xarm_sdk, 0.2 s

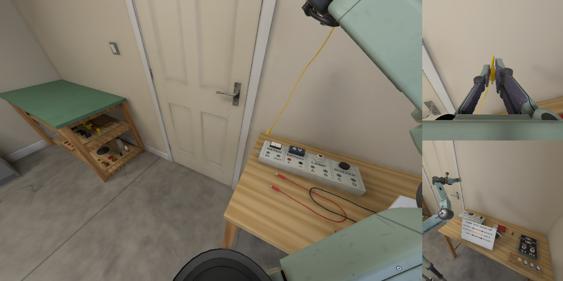R 798 -237 584, 85 -52 -8, -52 -85 0, 11. Base. Head 10 40. Camera 240 16 548, 76 14 -64, 18 -98 0
arm.set_servo_cartesian([798.2, -236.5, 584.4, 178.1, -85.6, -29.5])
arm.set_gripper_position(75)
base.move(0.0, 0.0, 0.0)
head.move(10.2, 39.6)

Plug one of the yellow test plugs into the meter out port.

arm.set_servo_cartesian([797.7, -237.7, 584.6, 178.9, -85.6, -30.2])
arm.set_gripper_position(0)
base.move(-1.5, 13.7, 0.6)
